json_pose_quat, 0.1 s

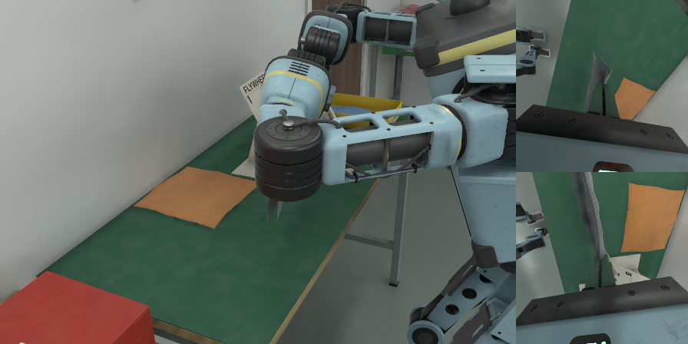R 420 -71 217, 25 -2 -97, 97 2 25, 2. L 424 116 217, 25 0 -97, 97 1 25, 2. Base. Camera 186 1096 721, 25 -85 -46, -97 -26 -4
{"right": {"position": [0.420, -0.071, 0.217], "rotation": [0.097, 0.695, 0.707, 0.081], "gripper": 0.002}, "left": {"position": [0.424, 0.116, 0.217], "rotation": [0.090, 0.700, 0.703, 0.088], "gripper": 0.002}, "base": [0.000, 0.000, 0.000]}

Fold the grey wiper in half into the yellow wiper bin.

{"right": {"position": [0.419, -0.072, 0.217], "rotation": [0.097, 0.695, 0.708, 0.081], "gripper": 0.003}, "left": {"rotation": [0.090, 0.699, 0.704, 0.088], "gripper": 0.003}, "base": [-0.017, -0.030, 0.026]}
